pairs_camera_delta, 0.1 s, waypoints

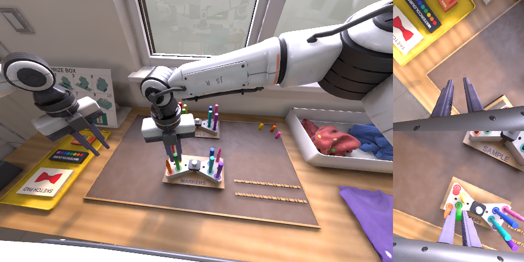R -71 89 450, 0 68 73, 99 -11 11, 15. L -329 60 449, 0 68 73, 58 -60 56, 25. Base. Camera 528, 0 -68 -73

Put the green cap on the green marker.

R: position x=+0 y=+1 z=+0 rotation rx=-0.4 ry=+0.1 rz=-0.2 grip=-8 | base forward=+1 left=+0 turn_left=+0.0
